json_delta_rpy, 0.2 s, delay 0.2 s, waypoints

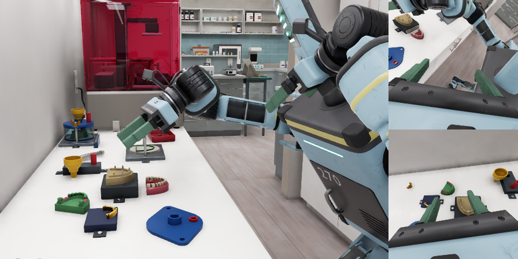R 678 -35 140, 81 7 -58, 8 -100 -1, 65. L 348 119 241, 15 -77 -62, -92 -34 19, 110. Base. Camera 750 818 334, -26 -94 -20, -96 27 0

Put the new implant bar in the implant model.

{"right": {"position": {"x": 12.4, "y": 51.7, "z": -9.6}, "rotation": {"roll": -0.1, "pitch": 0.2, "yaw": -1.1}}, "left": {"position": {"x": -0.1, "y": 0.0, "z": 0.1}}, "base": {"forward": 0.2, "left": -0.6, "turn_left": 0.0}}
